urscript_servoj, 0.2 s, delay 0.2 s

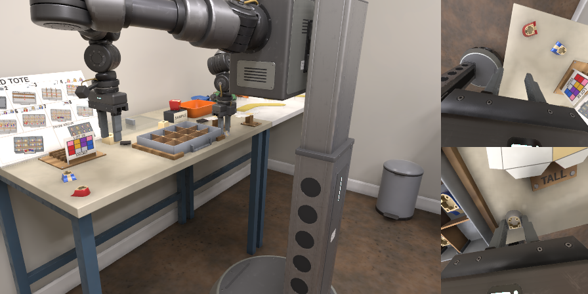R joints 88 20 -121 123 -64 -18 16, 375 -162 20, 0 0 -100, -11 -99 0, 31. L joints 113 73 -119 133 -80 0 58, 349 434 152, 0 0 -100, 100 -1 0, 46. Torso joints 752. Base. Camera -394 970 425, 54 -77 -33, -82 -57 1
servoj([1.5389, 0.3427, -2.1116, 2.1442, -1.1098, -0.3153, 0.2715]) # right
rq_move(182) # right
servoj([1.9726, 1.2669, -2.0824, 2.3217, -1.3996, 0.0003, 1.0131]) # left
rq_move(149) # left
set_torso([0.752])
set_base([0.000, 0.000, 0.0000])

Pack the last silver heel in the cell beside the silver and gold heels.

servoj([1.5890, 0.3419, -2.0876, 2.1932, -1.1355, -0.2753, 0.3220]) # right
rq_move(197) # right
servoj([1.9728, 1.2680, -2.0825, 2.3222, -1.3996, 0.0000, 1.0125]) # left
